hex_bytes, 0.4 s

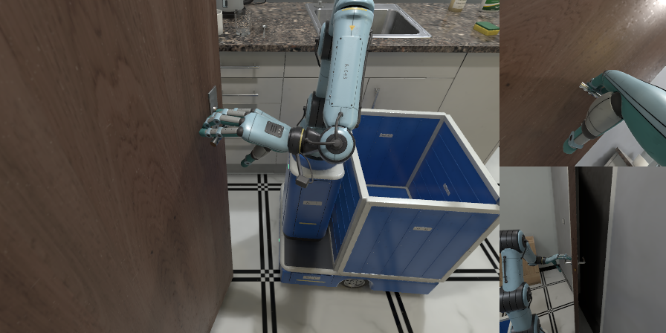R -53 494 586, -69 64 34, -67 -74 2, 114, tips 18 -13 147, 25 128 147, 5 125 149, -15 125 145, -33 123 122. Camera 1464, 0 69 72, 100 -1 0

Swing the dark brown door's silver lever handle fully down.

73F6DD8E883B5F15860008008008008087E2803800800800800800800800800800
